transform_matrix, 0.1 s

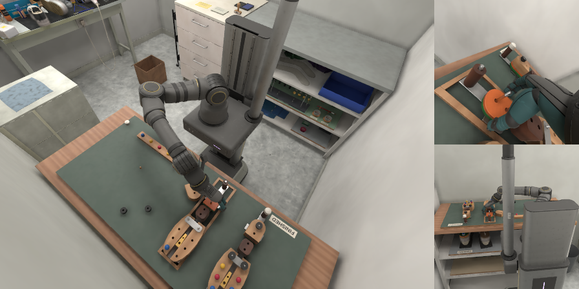R 400 264 40, -3 2 -100, 2 100 2, 61, tips 13 -1 104, 18 73 105, 4 73 105. Base. Camera 630 386 773, -49 -30 -82, -59 80 7
matrix: -0.999 0.017 -0.034 0.400 0.016 1.000 0.023 0.264 0.034 0.023 -0.999 0.040; gripper: 0.061; thumb: 0.013 -0.001 0.104; index: 0.018 0.073 0.105; middle: 0.004 0.073 0.105
base: 0.000 0.000 0.000

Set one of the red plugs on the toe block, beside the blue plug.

gripper: 0.062; thumb: 0.013 0.002 0.104; index: 0.018 0.076 0.105; middle: 0.004 0.077 0.105
